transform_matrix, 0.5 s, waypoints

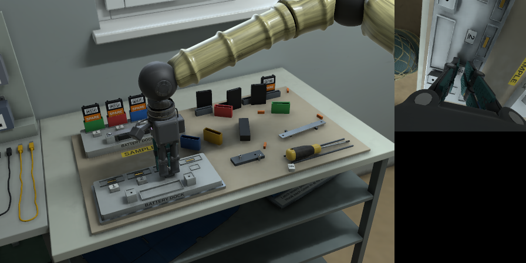R 747 71 66, 0 1 -100, 94 -33 0, 15. Base. Camera 71 503 667, 66 -52 -54, -64 -76 -5
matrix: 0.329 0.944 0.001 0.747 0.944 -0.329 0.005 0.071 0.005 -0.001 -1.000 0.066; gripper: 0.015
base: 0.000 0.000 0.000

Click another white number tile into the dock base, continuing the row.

matrix: 0.315 0.949 -0.002 0.745 0.949 -0.315 -0.002 0.070 -0.002 -0.001 -1.000 0.052; gripper: 0.000
